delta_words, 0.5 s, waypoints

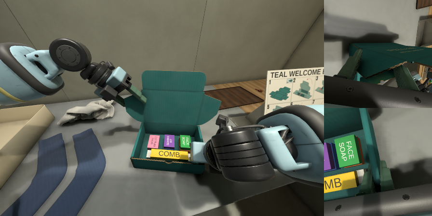R 136 358 191, 3 88 47, 100 1 -9, 9. L -92 231 312, 61 78 10, 79 -59 -17, 60. Base. Head 7 39. Camera 1199, 0 63 78, 100 0 0

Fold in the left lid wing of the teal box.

R right 0 tipaway 0 close 2 L right 13 up 1 near 24 tipaway 1 ccw 17 tipleft 2 close 1 B500500500 E501500
